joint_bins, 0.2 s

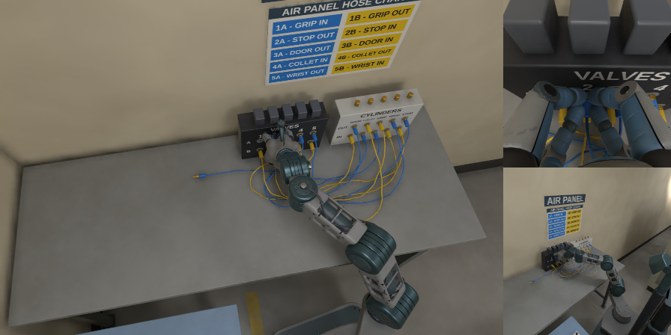R joints 40 -71 26 69 37 38 138, 764 33 134, 74 -12 -66, -57 -63 -53, 12, tips 0 -15 157, 15 0 157, 0 17 158, -17 0 158. Torso joints 380. Base. Camera 176 332 1226, 43 -16 -89, -33 -94 1

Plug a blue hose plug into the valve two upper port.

143 105 124 151 132 93 141 6 128 119 129 136 128 129 128 135 130 121 128 130 128 128 128 128
